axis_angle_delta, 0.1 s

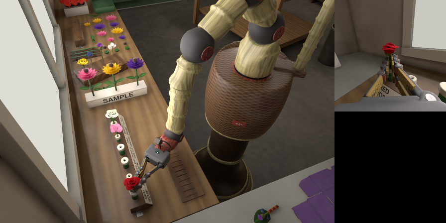R 611 -333 968, 97 -25 0, -25 -97 0, 5. Base. Camera 936 -107 1772, -65 -21 -73, -30 95 0

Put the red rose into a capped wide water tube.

position: 0.1 0.0 0.0; rotation: 0.28 0.94 -0.22 0.1; gripper: 4.1
base: 0.0 0.0 0.0
